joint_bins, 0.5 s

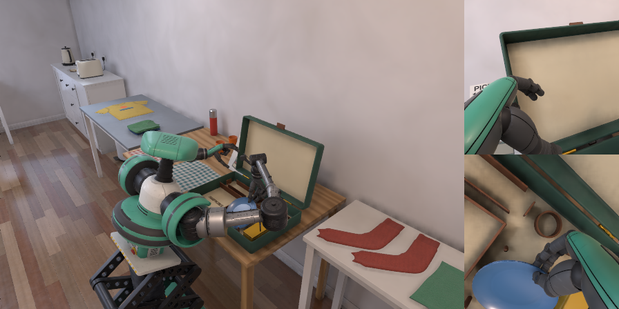R joints 115 44 -86 105 95 -96 62, 482 -114 90, -57 0 -82, 82 -1 -57, 0, tips 15 40 123, 23 55 125, 6 56 123, -10 43 56, -22 42 51. L joints 36 62 -16 133 30 -30 65, 573 132 184, 57 -60 -57, -71 0 -71, 84, tips 15 3 124, 24 -96 125, 6 -96 125, -10 -40 66, -21 -39 59. Torso joints 115. Base. Camera -347 -995 973, 56 69 -47, 77 -64 -1

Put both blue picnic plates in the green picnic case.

118 128 118 127 117 142 126 0 127 128 128 128 127 128 128 128 128 128 128 128 128 128 128 127 127 127 127 127 129 128 223 128 128 128 128 128 128 128 128 128 128 128 128 128 128 128 129 128 128 128
